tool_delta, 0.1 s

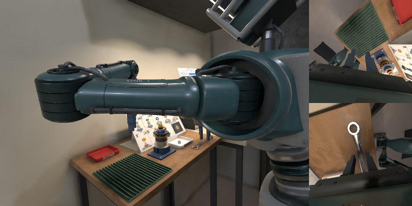R 268 324 856, 1 100 0, 72 -1 -69, 31. L -91 155 569, 0 100 1, 6 -1 100, 30. Base. Camera 1227, -1 13 99, 100 6 0

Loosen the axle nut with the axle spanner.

R500500505 L500500500 B500500500
